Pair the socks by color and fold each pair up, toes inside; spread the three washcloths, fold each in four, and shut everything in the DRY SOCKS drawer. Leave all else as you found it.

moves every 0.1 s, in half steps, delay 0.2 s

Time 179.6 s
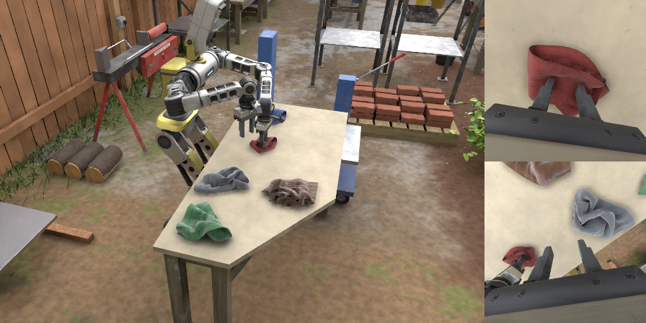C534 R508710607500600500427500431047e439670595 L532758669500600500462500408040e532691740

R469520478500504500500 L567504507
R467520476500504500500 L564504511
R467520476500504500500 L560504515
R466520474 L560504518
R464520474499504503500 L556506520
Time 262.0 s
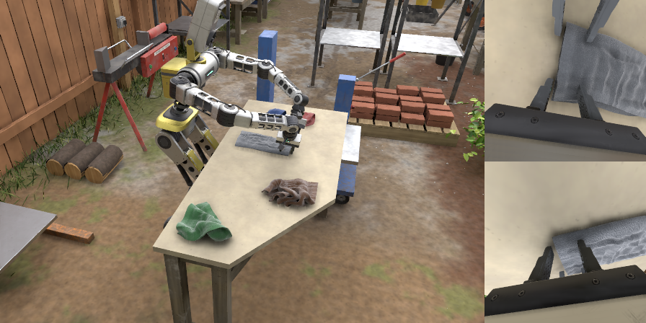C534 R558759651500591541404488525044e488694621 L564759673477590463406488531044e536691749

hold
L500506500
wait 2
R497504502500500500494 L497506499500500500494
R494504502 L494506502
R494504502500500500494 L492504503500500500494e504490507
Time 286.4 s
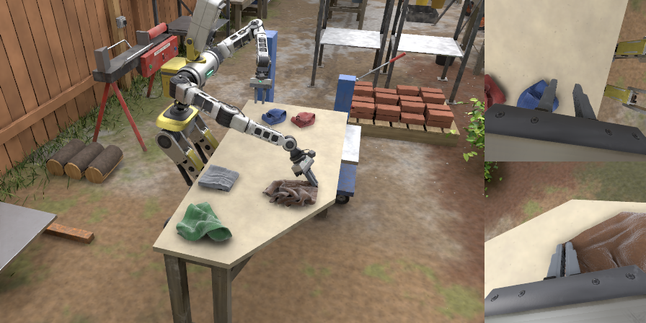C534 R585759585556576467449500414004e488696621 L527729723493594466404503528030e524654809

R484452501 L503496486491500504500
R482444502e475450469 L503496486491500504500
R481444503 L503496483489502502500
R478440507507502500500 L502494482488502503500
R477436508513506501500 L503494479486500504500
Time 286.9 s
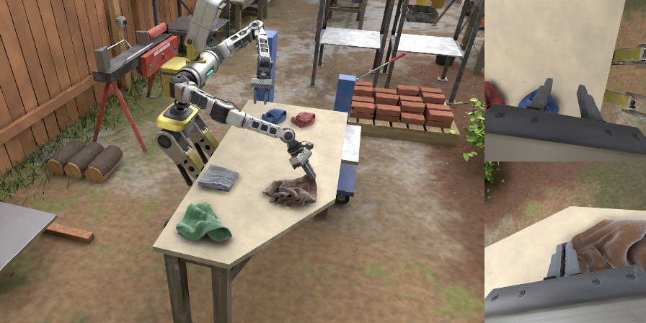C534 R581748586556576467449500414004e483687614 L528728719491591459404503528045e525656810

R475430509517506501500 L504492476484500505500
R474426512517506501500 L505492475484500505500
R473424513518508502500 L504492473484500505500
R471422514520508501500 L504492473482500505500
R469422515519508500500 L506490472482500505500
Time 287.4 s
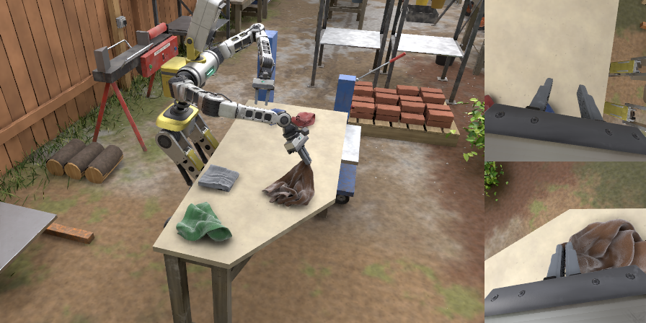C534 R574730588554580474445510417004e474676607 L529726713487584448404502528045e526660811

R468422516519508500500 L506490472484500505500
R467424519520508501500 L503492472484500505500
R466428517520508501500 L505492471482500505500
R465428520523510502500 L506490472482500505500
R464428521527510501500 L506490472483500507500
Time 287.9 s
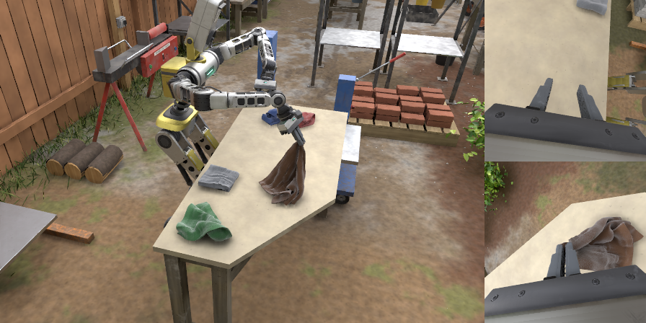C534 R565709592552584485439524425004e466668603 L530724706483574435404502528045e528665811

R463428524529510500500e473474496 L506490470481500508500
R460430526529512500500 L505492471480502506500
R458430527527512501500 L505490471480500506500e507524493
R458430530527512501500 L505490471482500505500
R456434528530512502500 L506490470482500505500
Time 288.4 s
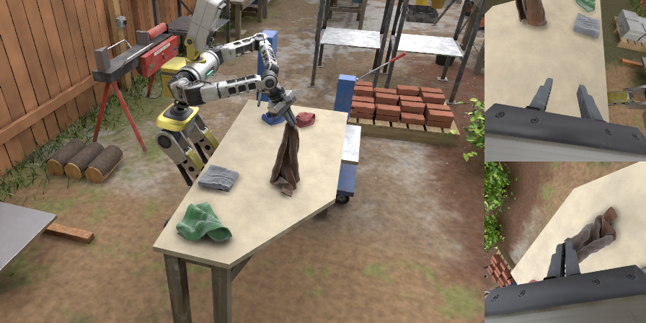C534 R555690599551586501432541439004e458662601 L532721698478561423404501528045e530672809

R458438530530512502500 L505492471481500508500
R455442530527512501500 L505492471481500508500
R455446530529512500500 L505490471482500505500
R455448530532512501500 L506490472482500505500
R455452530532512501500 L504492473483502507500
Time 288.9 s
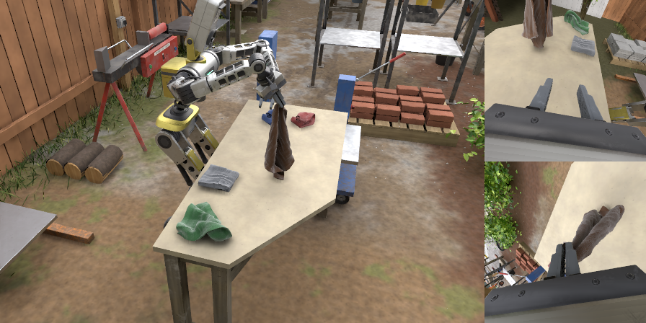C534 R543673607551584517426553459004e451658600 L533718690475545414404500528045e532681807

R455454530530512502500 L504492473484502505500
R452458529530512502500 L503490472483500504500
R450458530532512501500e461502492 L504492473482500505500
R452462529532512501500 L504492476483500507500e497550485
R462470525525510502500 L504494481487500506500e497542488
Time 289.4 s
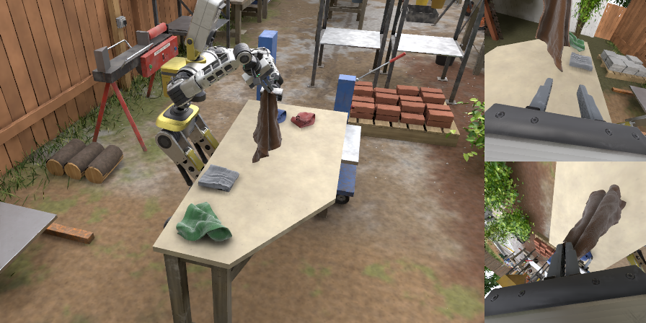C534 R531660615553577535422560485004e443659598 L534716682473530409404501529045e533691803

R473482518518508502500 L505496485491500504500e496532491
R487490509510504501500 Le497520495
hold
R498500501
hold
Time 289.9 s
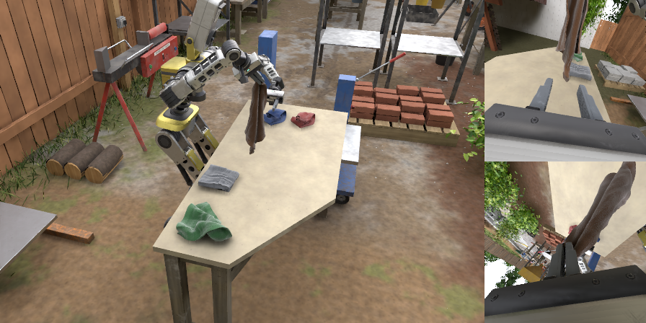C534 R523655620555571544421561501004e436660597 L535715679472521406404500529045e533701800

R500500500
hold
hold
hold
hold
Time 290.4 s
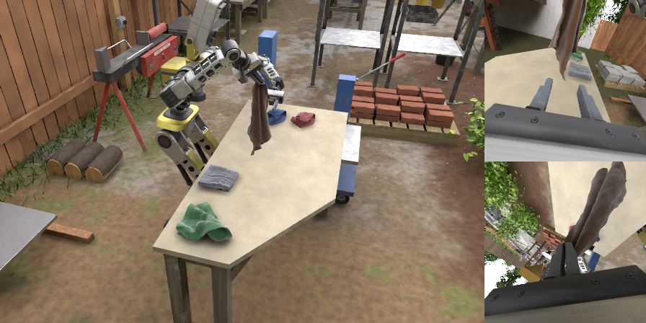C534 R523655620555571544421561501004e436660597 L535715679472521406404500529045e533701800

hold
hold
hold
hold
hold
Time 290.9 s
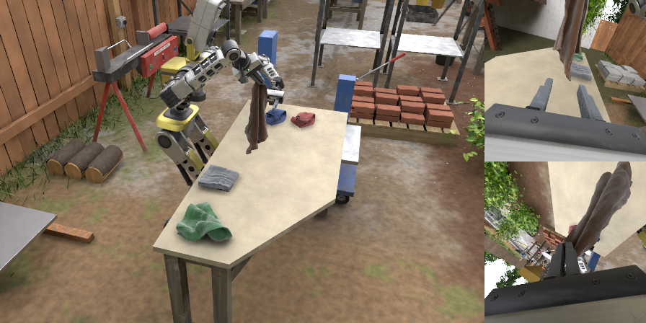C534 R523655620555571544421561501004e436660597 L535715679472521406404500529045e533701800

hold
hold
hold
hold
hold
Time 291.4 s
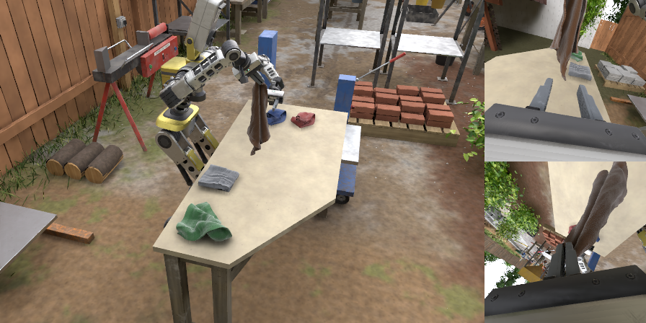C534 R523655620555571544421561501004e436660597 L535715679472521406404500529045e533701800

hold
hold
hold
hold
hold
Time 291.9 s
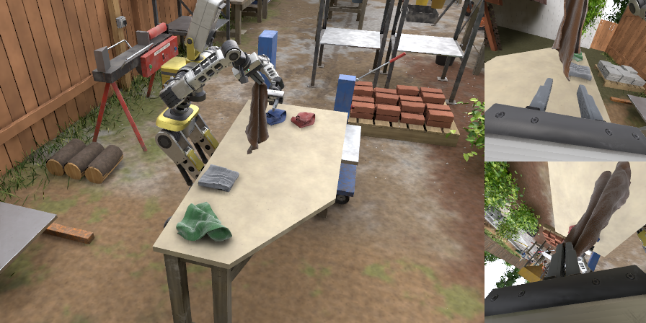C534 R523655620555571544421561501004e436660597 L535715679472521406404500529045e533701800

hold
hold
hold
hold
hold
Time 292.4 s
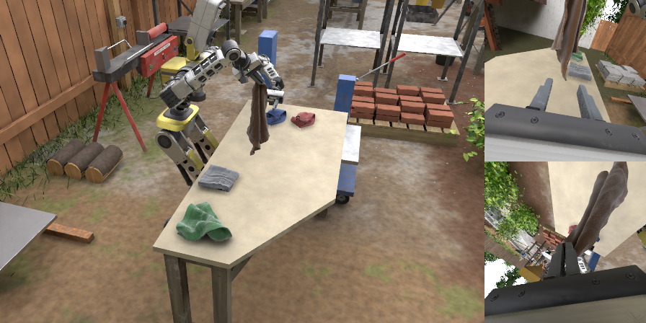C534 R523655620555571544421561501004e436660597 L535715679472521406404500529045e533701800

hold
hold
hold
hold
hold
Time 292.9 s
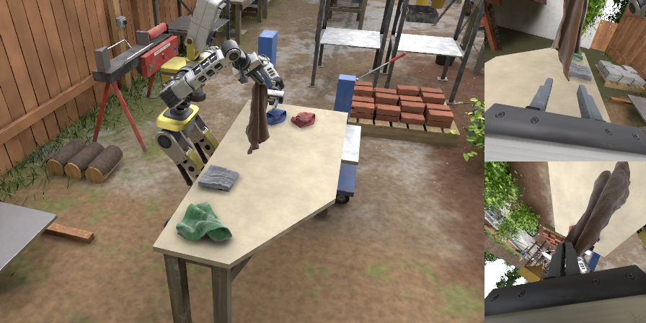C534 R523655620555571544421561501004e436660597 L535715679472521406404500529045e533701800

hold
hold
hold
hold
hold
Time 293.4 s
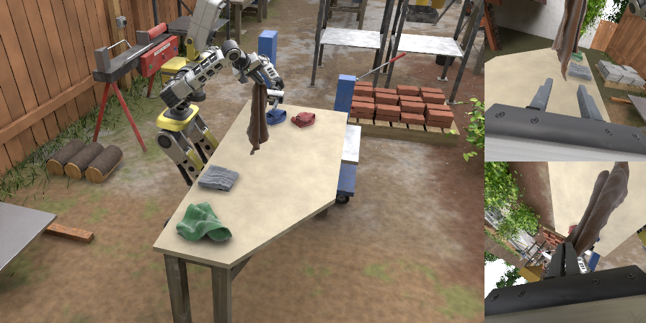C534 R523655620555571544421561501004e436660597 L535715679472521406404500529045e533701800

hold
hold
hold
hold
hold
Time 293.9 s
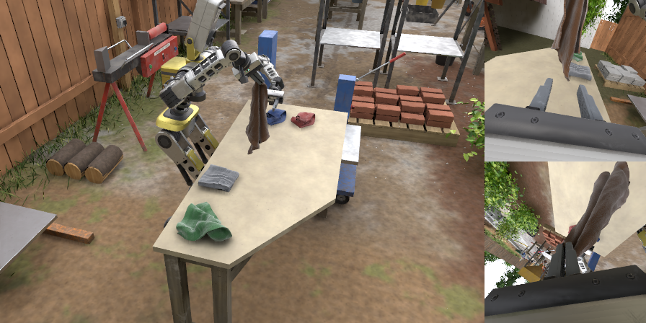C534 R523655620555571544421561501004e436660597 L535715679472521406404500529045e533701800

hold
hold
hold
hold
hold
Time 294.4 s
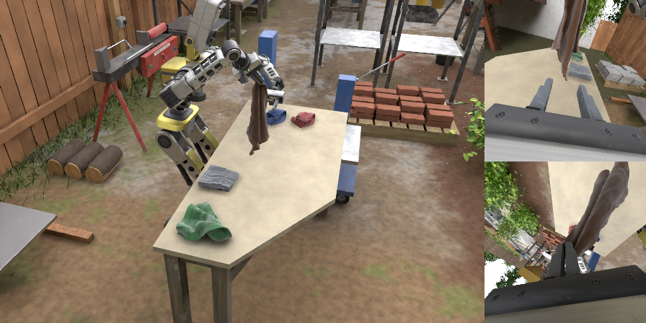C534 R523655620555571544421561501004e436660597 L535715679472521406404500529045e533701800

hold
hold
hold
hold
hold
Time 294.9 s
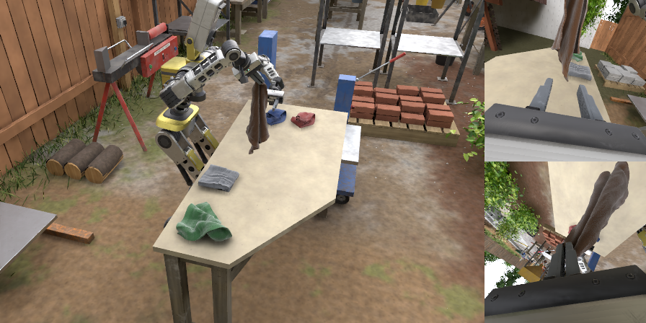C534 R523655620555571544421561501004e436660597 L535715679472521406404500529045e533701800

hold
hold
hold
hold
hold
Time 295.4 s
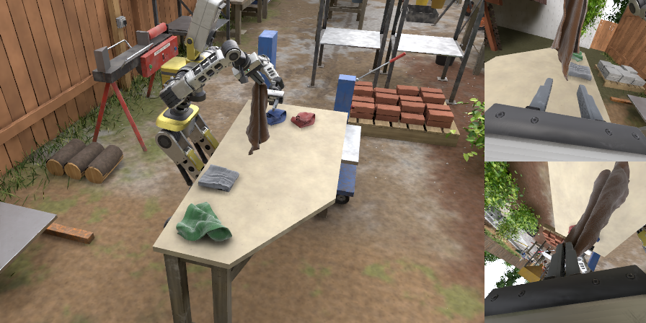C534 R523655620555571544421561501004e436660597 L535715679472521406404500529045e533701800

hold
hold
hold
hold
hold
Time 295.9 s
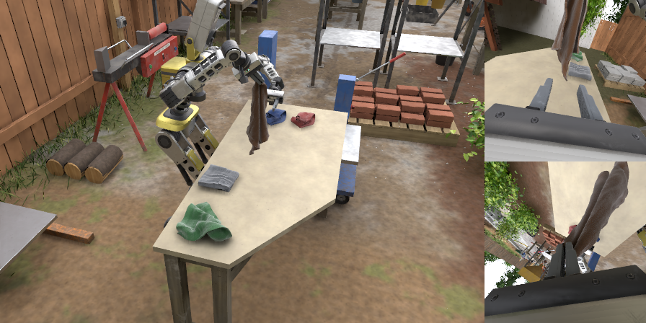C534 R523655620555571544421561501004e436660597 L535715679472521406404500529045e533701800

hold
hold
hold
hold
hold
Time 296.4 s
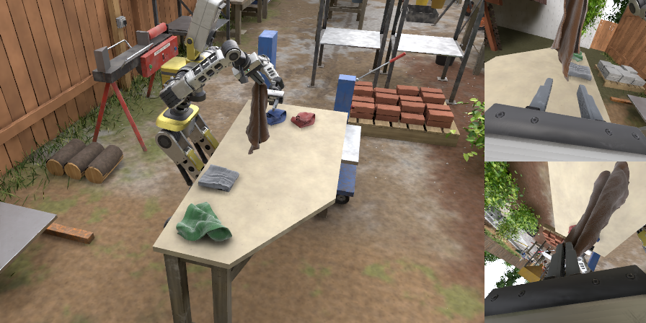C534 R523655620555571544421561501004e436660597 L535715679472521406404500529045e533701800

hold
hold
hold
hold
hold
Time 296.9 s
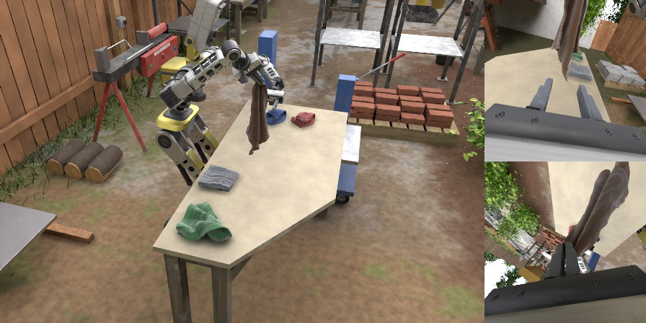C534 R523655620555571544421561501004e436660597 L535715679472521406404500529045e533701800

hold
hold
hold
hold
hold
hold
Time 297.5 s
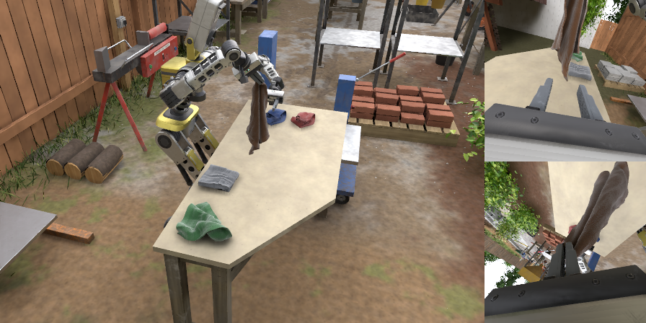C534 R523655620555571544421561501004e436660597 L535715679472521406404500529045e533701800

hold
L486498485500498500493
L471494471
L456490455500498500494
L449490445
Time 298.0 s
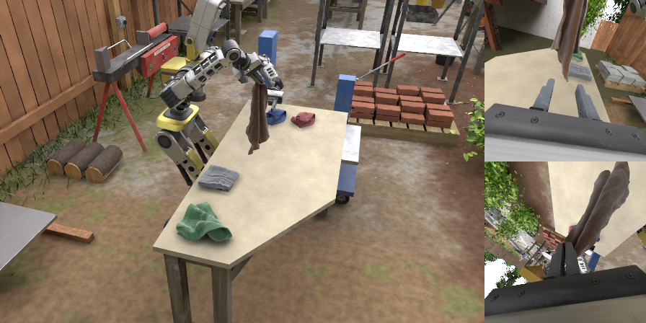C534 R523655620555571544421561501004e436660597 L533715677472521406404500528038e533701799

L446492440500496500500e523460444
L452494441e522454438
L458496444
L467498445500498500500
L469500446
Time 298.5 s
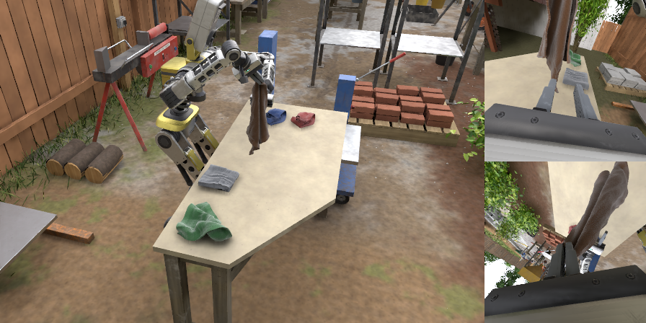C534 R523655620555571544421561501004e436660597 L520712662474521406403500526032e538693787

L470500448
L474502450
L479502454
L486500464
L492502474
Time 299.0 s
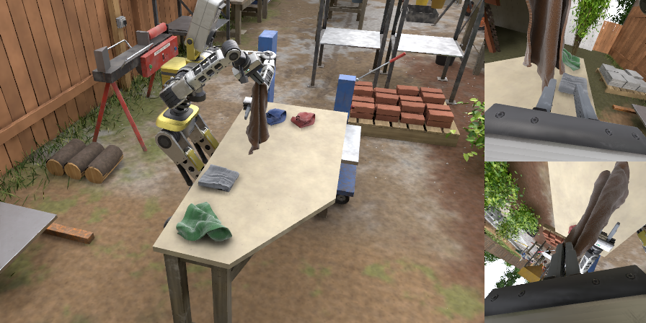C534 R523655620555571544421561501004e436660597 L512712647475521405403500525032e540686770

L496500486
L499500496
hold
hold
hold
hold
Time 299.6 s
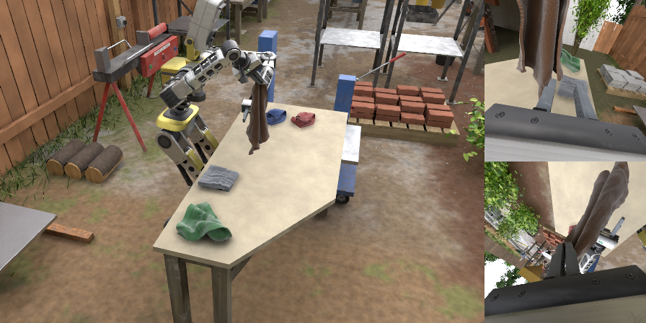C534 R523655620555571544421561501004e436660597 L511713643475521405403500525032e539684763

hold
L498500494
L498502487
L499504479
L498504475
L497502473
L495504474
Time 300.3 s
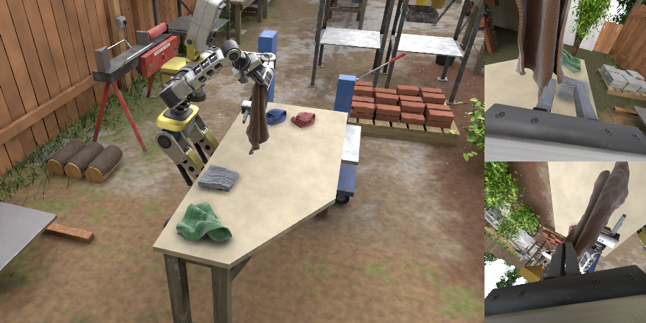C534 R523655620555571544421561501004e436660597 L511713639475521405403500525032e539685761

L494504476
L492504477
L493502478
L492504481
L495502484
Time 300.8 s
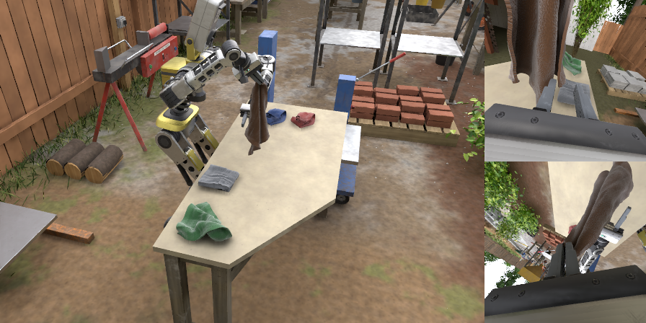C534 R523655620555571544421561501004e436660597 L509714633475521405403500525032e537686754

L495502489
L496500493
hold
hold
hold
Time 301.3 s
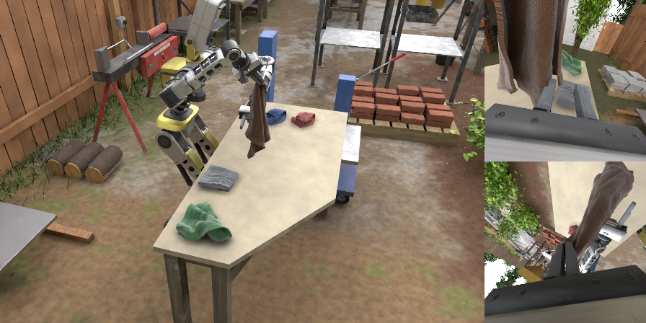C534 R523655620555571544421561501004e436660597 L508714629475521405403500525032e536686750

hold
hold
hold
hold
hold
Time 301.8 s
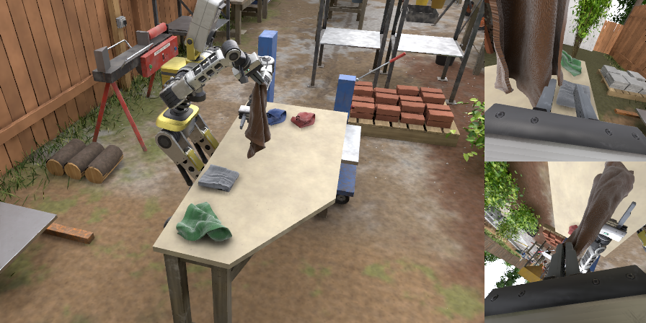C534 R523655620555571544421561501004e436660597 L508714629475521405403500525032e536686750

hold
hold
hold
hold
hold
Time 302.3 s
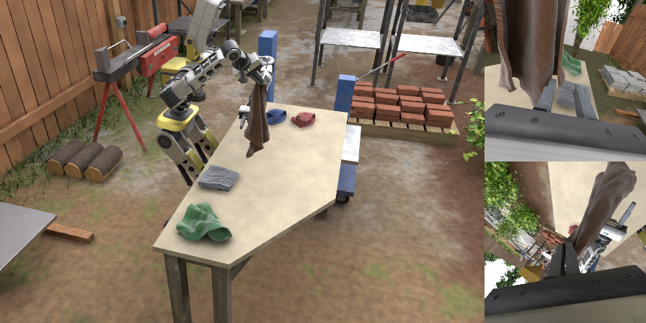C534 R523655620555571544421561501004e436660597 L508714629475521405403500525032e536686750

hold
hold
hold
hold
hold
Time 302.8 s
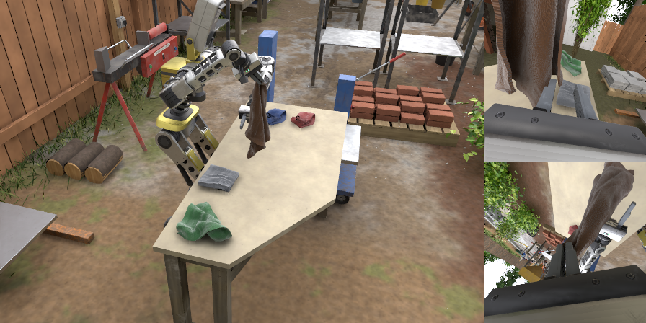C534 R523655620555571544421561501004e436660597 L508714629475521405403500525032e536686750

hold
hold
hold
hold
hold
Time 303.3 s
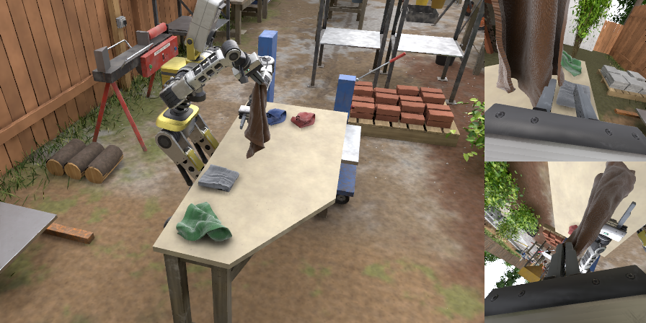C534 R523655620555571544421561501004e436660597 L508714629475521405403500525032e536686750

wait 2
L503500505
L505500511
L505500518
L505500523
L505502523
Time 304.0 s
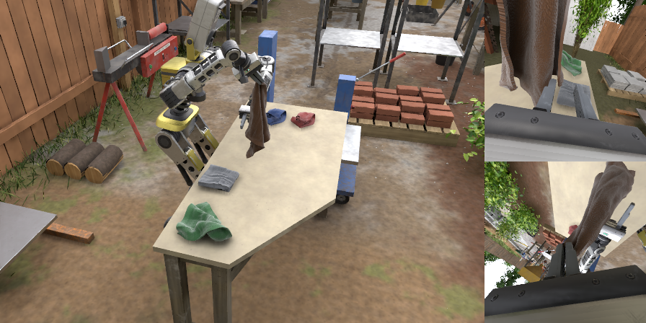C534 R523655620555571544421561501004e436660597 L508714630475521405403500525032e537686751

L504502521
L503502519
L502502518
L503502515
L500504514
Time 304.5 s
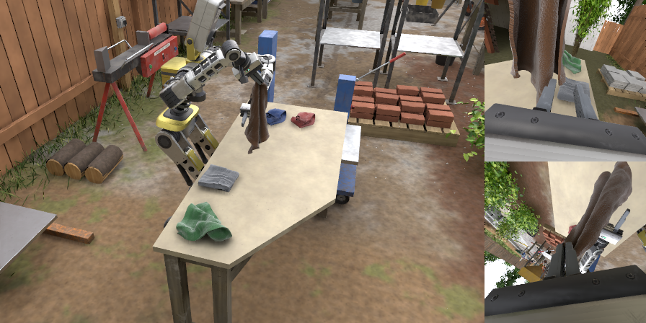C534 R523655620555571544421561501004e436660597 L509715636475521405403500525032e538686757

L500504512
L501502509
hold
hold
hold
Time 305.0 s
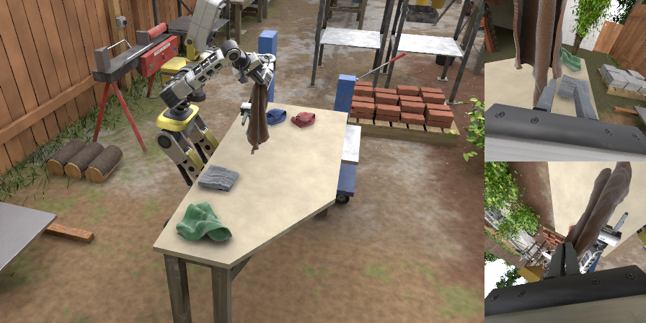C534 R523655620555571544421561501004e436660597 L510715640475521405403500525032e539686760

hold
hold
hold
hold
hold
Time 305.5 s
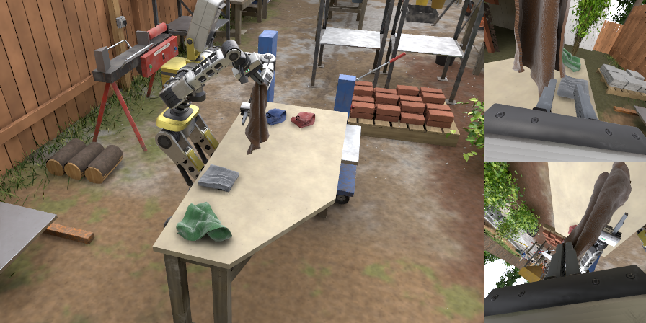C534 R523655620555571544421561501004e436660597 L510715640475521405403500525032e539686760

hold
hold
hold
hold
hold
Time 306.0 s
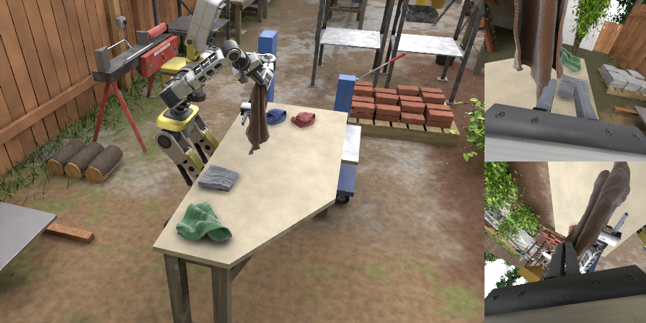C534 R523655620555571544421561501004e436660597 L510715640475521405403500525032e539686760

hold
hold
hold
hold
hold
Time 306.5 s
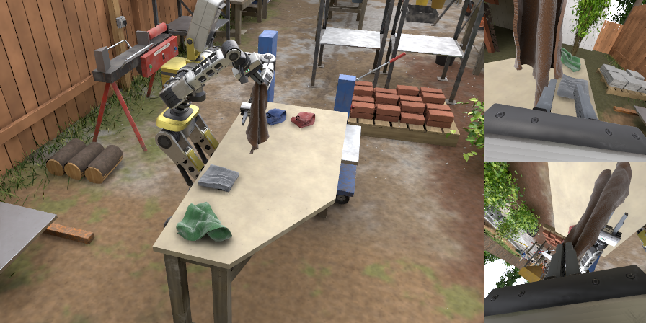C534 R523655620555571544421561501004e436660597 L510715640475521405403500525032e539686760

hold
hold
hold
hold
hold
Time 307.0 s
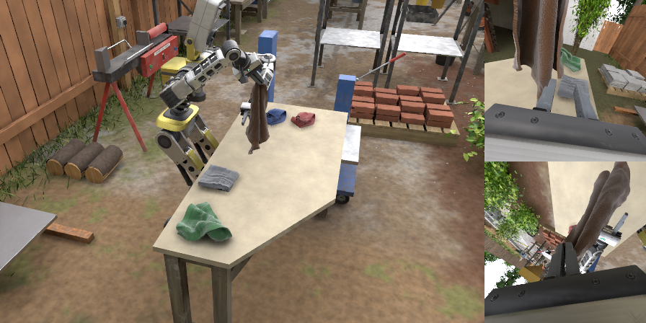C534 R523655620555571544421561501004e436660597 L510715640475521405403500525032e539686760

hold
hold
L499506498
L495512496
L493518493
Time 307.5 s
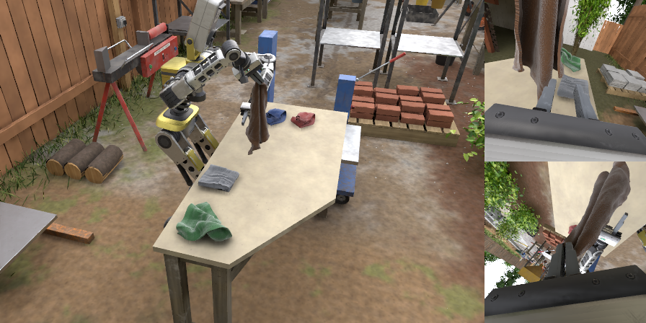C534 R523655620555571544421561501004e436660597 L510715640475521405403500525032e539686760

L491520489
L491518482
L492512477
L489508472
L489506469
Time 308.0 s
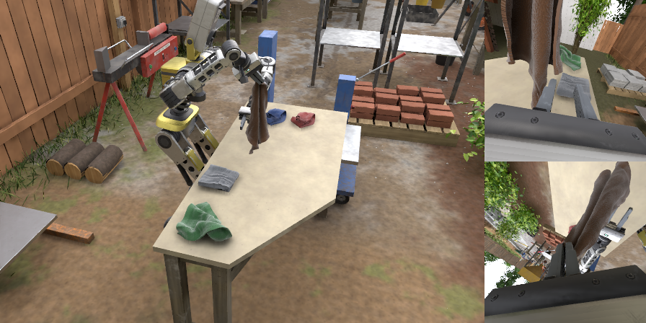C534 R523655620555571544421561501004e436660597 L508720637475521405403500525032e538689757

L491504472
L495500477
L499492484
L501486490
L504484495
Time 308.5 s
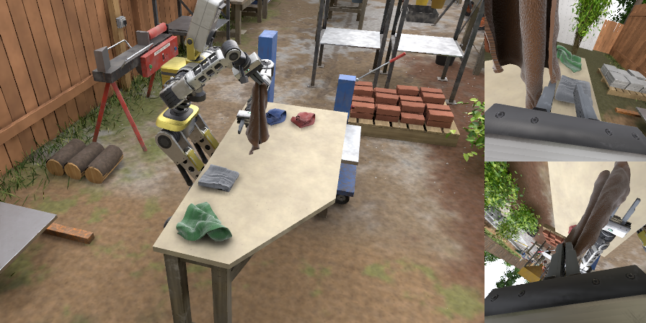C534 R523655620555571544421561501004e436660597 L505721629475521405403500525032e536691750

L503484498
L502482499
L502484499
L502488499
L502492499
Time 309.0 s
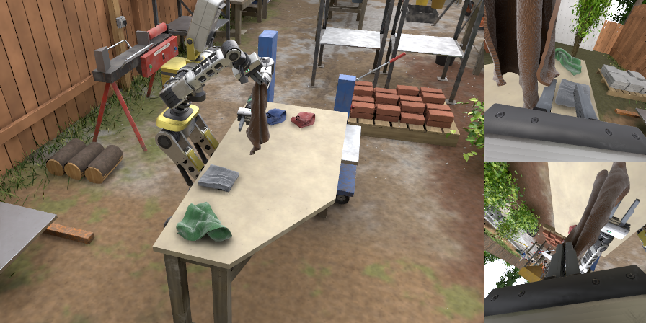C534 R523655620555571544421561501004e436660597 L506716628475521405403500525032e536687748

L500496500
hold
hold
hold
hold
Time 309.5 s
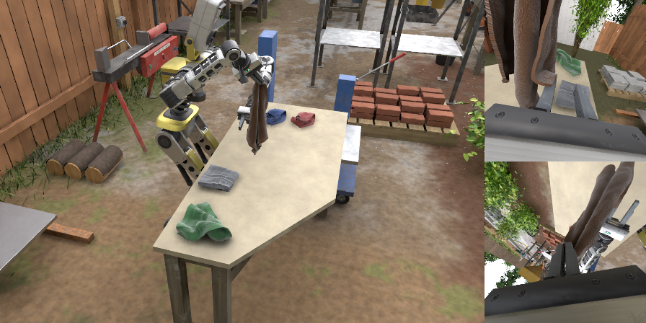C534 R523655620555571544421561501004e436660597 L506715628475521405403500525032e536685748

hold
hold
hold
hold
hold
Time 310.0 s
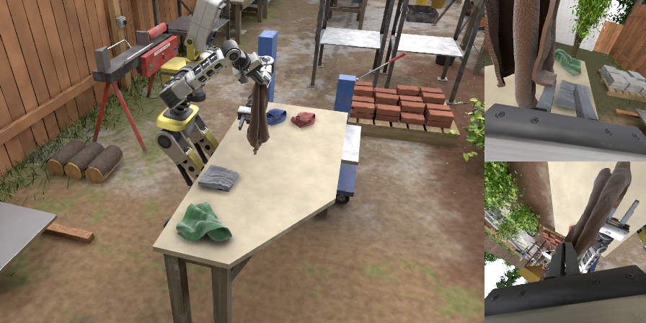C534 R523655620555571544421561501004e436660597 L506715628475521405403500525032e536685748

hold
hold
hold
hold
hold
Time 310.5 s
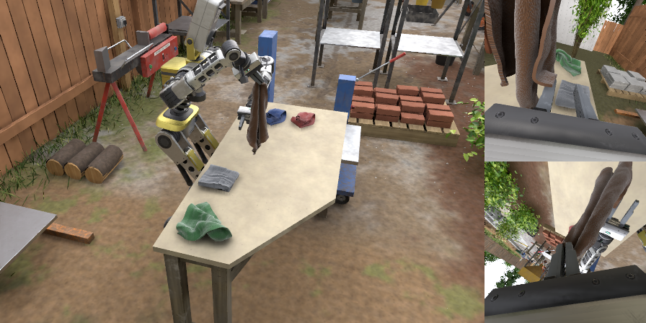C534 R523655620555571544421561501004e436660597 L506715628475521405403500525032e536686748

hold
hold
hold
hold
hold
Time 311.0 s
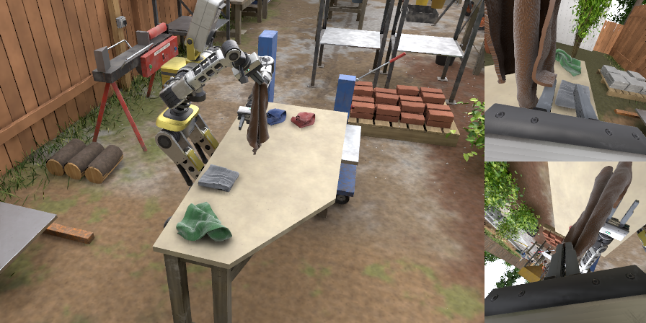C534 R523655620555571544421561501004e436660597 L506715628475521405403500525032e536686748

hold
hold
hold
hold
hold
